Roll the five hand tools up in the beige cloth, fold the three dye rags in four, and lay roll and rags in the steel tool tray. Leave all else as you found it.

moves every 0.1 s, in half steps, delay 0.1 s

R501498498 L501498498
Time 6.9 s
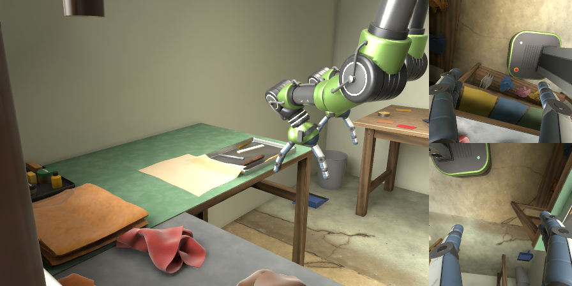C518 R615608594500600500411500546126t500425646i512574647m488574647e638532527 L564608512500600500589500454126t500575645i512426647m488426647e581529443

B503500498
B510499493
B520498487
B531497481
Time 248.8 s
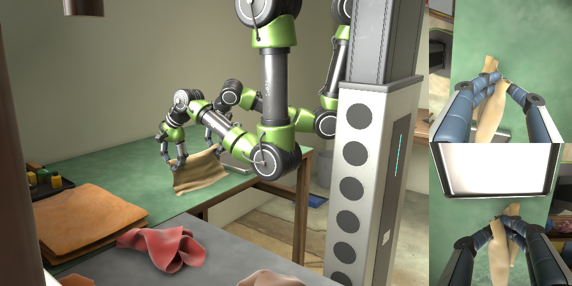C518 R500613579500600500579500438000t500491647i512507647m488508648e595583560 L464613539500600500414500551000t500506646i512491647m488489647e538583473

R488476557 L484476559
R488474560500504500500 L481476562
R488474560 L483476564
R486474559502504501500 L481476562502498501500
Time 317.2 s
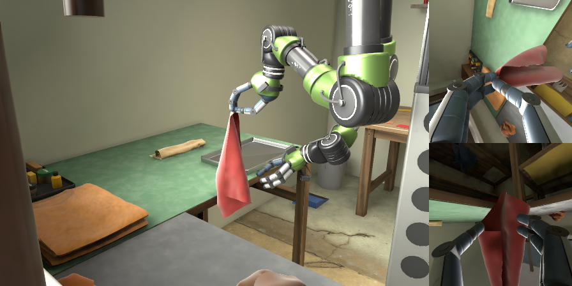C518 R537618524414550491510500401056t500463645i512536647m488536647e634538561 L516563520434568530563573472000t500495641i512485646m488485645e573539432

hold
hold
hold
hold
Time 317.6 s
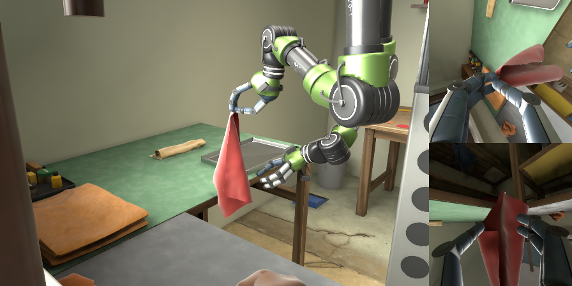C518 R537618524414550491510500401056t500463645i512536647m488536647e634538561 L516563520434568530563573472000t500495641i512485646m488485645e573539432

hold
hold
hold
hold
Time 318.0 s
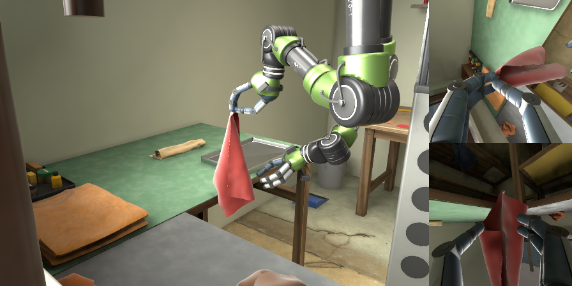C518 R537618524414550491510500401056t500463645i512536647m488536647e634538561 L516563520434568530563573472000t500495641i512485646m488485645e573539432

hold
hold
hold
hold
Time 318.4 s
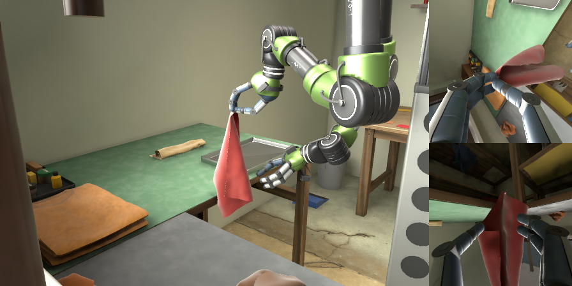C518 R537618524414550491510500401056t500463645i512536647m488536647e634538561 L516563520434568530563573472000t500495641i512485646m488485645e573539432

hold
hold
hold
hold
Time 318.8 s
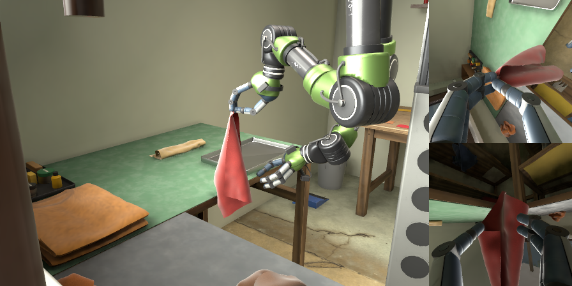C518 R537618524414550491510500401056t500463645i512536647m488536647e634538561 L516563520434568530563573472000t500495641i512485646m488485645e573539432

hold
hold
hold
hold
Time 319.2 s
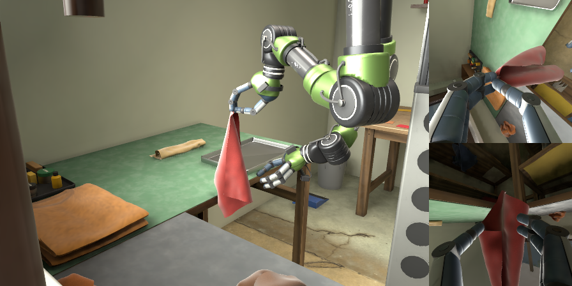C518 R537618524414550491510500401056t500463645i512536647m488536647e634538561 L516563520434568530563573472000t500495641i512485646m488485645e573539432

hold
hold
hold
hold
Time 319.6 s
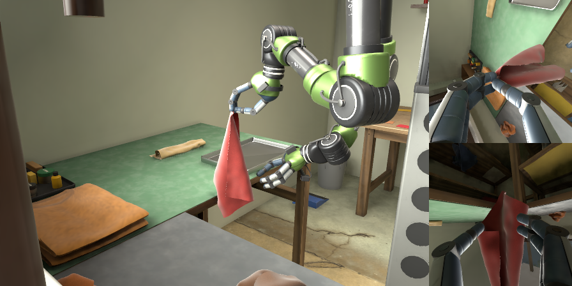C518 R537618524414550491510500401056t500463645i512536647m488536647e634538561 L516563520434568530563573472000t500495641i512485646m488485645e573539432

hold
hold
hold
hold
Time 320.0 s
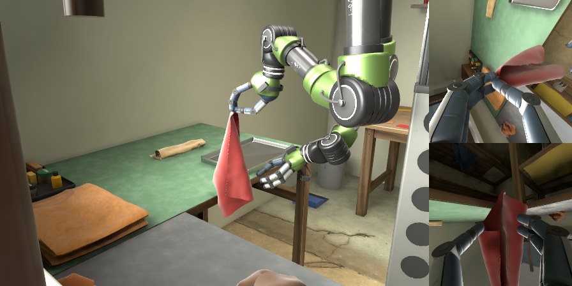C518 R537618524414550491510500401056t500463645i512536647m488536647e634538561 L516563520434568530563573472000t500495641i512485646m488485645e573539432

hold
hold
hold
hold
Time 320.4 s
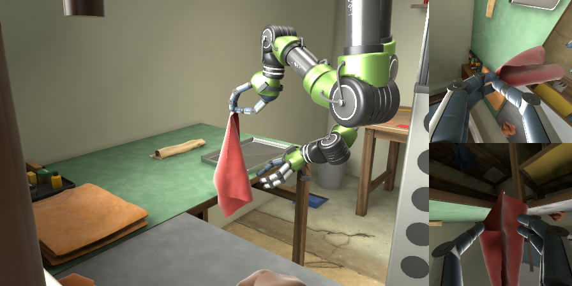C518 R537618524414550491510500401056t500463645i512536647m488536647e634538561 L516563520434568530563573472000t500495641i512485646m488485645e573539432

hold
hold
hold
hold
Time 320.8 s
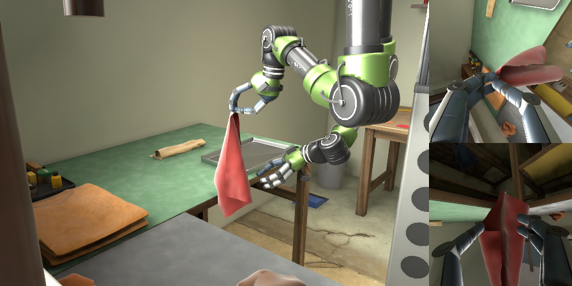C518 R537618524414550491510500401056t500463645i512536647m488536647e634538561 L516563520434568530563573472000t500495641i512485646m488485645e573539432

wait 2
R502498501500502500500t500505500i500495500m500495500 L501500498499498502500
R503496502500506500500 L503500499
R505494506500510500500t500505500i500495500m500495500 L503500502500496500500
R509490511499512502500t500505500i500495500m500495500 L507498505500494500500
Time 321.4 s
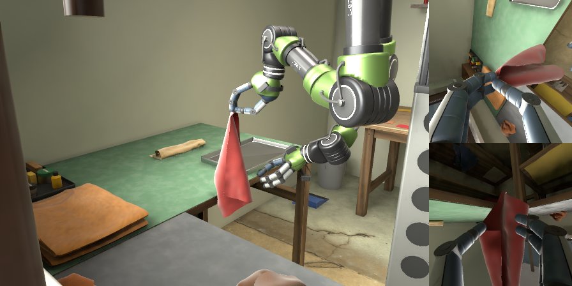C518 R538618524414550492509500400048t500467645i512532647m488532647e634538561 L516563520433568529562573472000t500495641i512485646m488485645e573539432

R511488515501516503500t500502500i500498500m500498500 L507498505500492500500
R513486516501518503500t500505499i500496499m500496499 L508498506500490500500
R511486515501518503500t500502500i500498500m500498500 L505500506500490500500
R511488515501518503500t500506499i500495499m500495499 L507500507500490500500
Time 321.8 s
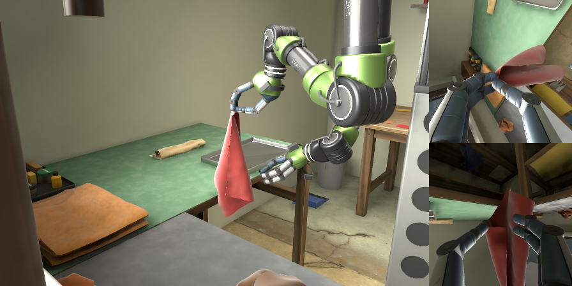C518 R539616527413549500500500400040t500471645i512528646m488528646e634538561 L517563521432568526564573475000t500495641i512485646m488485645e572539433

R508488513501518503500t500501500i500499500m500499500 L507500507500490500500
R506488512501518503500t500499500 L508498506500490500500
R500488507501518503500 L507498505500490500500
R495490504501518503500 L507500505500492500500
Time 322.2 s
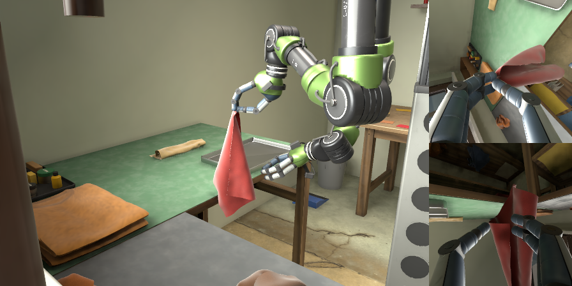C518 R540614529412547509490500401036t500473645i512526646m488526646e633538561 L518563522430568522565573479000t500495641i512485646m488485645e571540435

R490490500501518503500 L505500506500492500500
R487492498501518503500 L505500506500490500500
R484492499501518503500 L507498507500490500500
R482492498501518503500 L507498507500490500500
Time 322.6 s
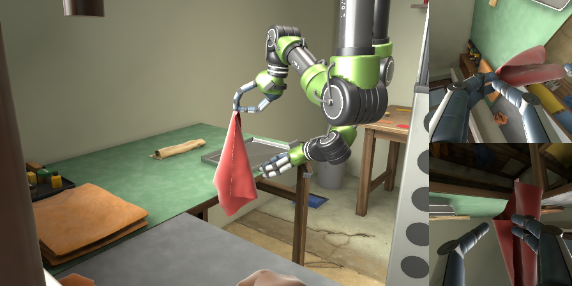C518 R539613530413546518480500402037t500472645i512527646m488527646e630539558 L519563523429568518566573482000t500495641i512485646m488485645e570540437

R482492498502518504500 L508498506500490500500
R485492497502520504500 L507500505500490500500
R485492497502518504500 L507500505500490500500
R487492498501518503500 L507500505500492500500
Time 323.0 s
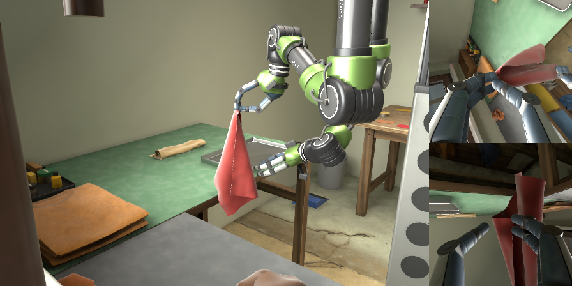C518 R536612530414544528469500405037t500472645i512527646m488527646e626540553 L520563524428568514567573486000t500495641i512485646m488485645e569540439

R488494499501514503500 L507498505500494500500
R491496499 L505498503
hold
R498498499500502500500
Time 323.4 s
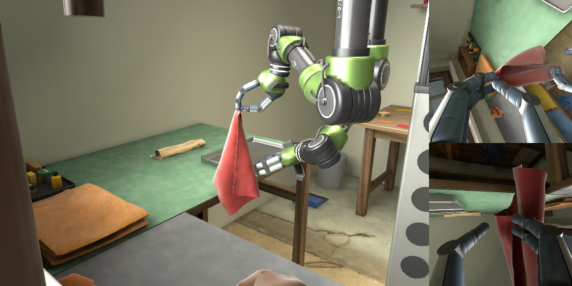C518 R534611530416543534463500407037t500472645i512527646m488527646e623541548 L520563524428568512567573488000t500495641i512485646m488485645e569540441

hold
hold
hold
hold
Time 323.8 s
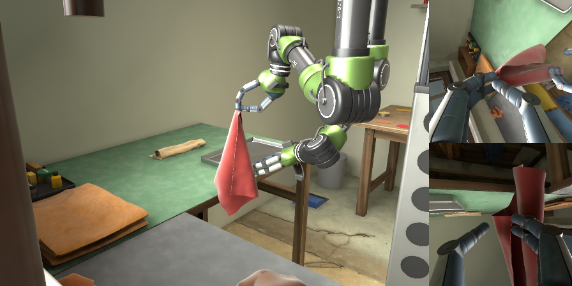C518 R534611530416543534462500408037t500472645i512527646m488527646e622541548 L520563525428568512567573488000t500495641i512485646m488485645e568540441

hold
hold
hold
hold
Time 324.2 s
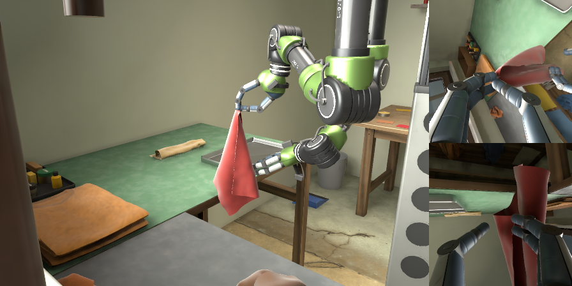C518 R534611530416543534462500408037t500472645i512527646m488527646e622541548 L520563525428568512567573488000t500495641i512485646m488485645e568540441

hold
hold
R497500498
R492498497500502500500
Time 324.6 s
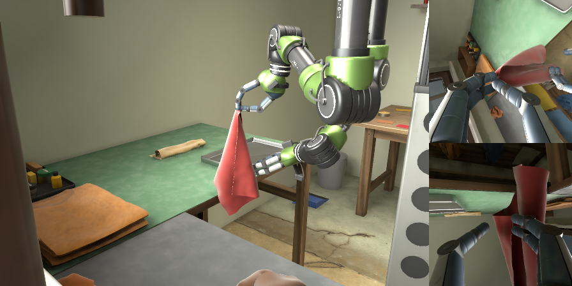C518 R534611530416543534462500408037t500472645i512527646m488527646e622541548 L520563525428568512567573488000t500495641i512485646m488485645e568540441

R485498497
R482498498502504501500
R480498498
R479496495501504503500
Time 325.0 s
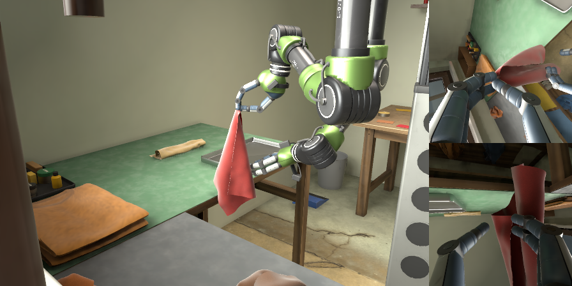C518 R531611529417543536461500408037t500472645i512527646m488527646e621541546 L520563525428568512567573488000t500495641i512485646m488485645e568540441

R479496495
R481498496500504500500
R480498498500506500500
R478498500500506500500
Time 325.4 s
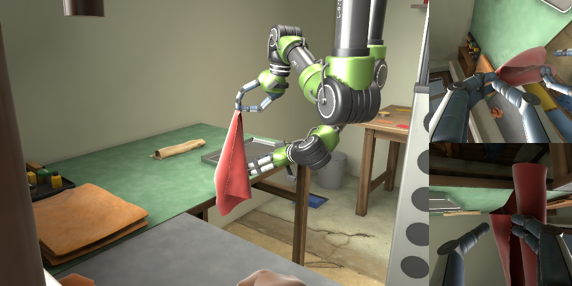C518 R527610529417542537459500409037t500472645i512527646m488527646e618541544 L520563525428568512567573488000t500495641i512485646m488485645e568540441

R478500500500506500500
R478498500500506500500
R479498502500506500500
R481498506500506500500
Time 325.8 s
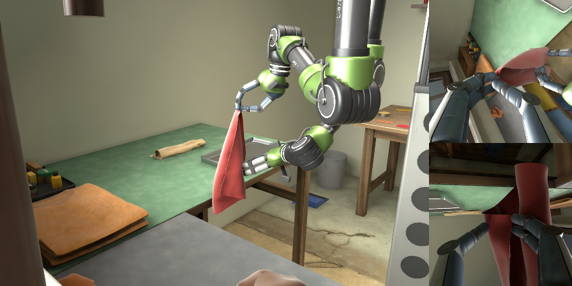C518 R524610529419542540456500410037t500472645i512527646m488527646e615540540 L520563525428568512567573488000t500495641i512485646m488485645e568540441

R483500508500506500500
R483500510500506500500
R485500511500506500500
R489498509
